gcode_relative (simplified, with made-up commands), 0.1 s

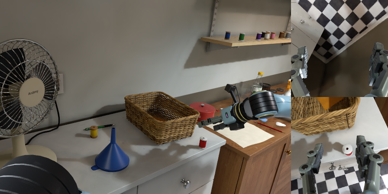R 358 -469 1010, 52 -56 -64, -81 -57 -16, 60. L 614 241 1026, 0 0 -100, 0 100 0, 104. Camera 520 370 1407, 8 -93 -35, -99 -12 8

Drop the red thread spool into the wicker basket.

T1 G91 G1 X-7.2 Y2.0 Z-3.0 A-0.9 B2.2 C2.0 S60.3
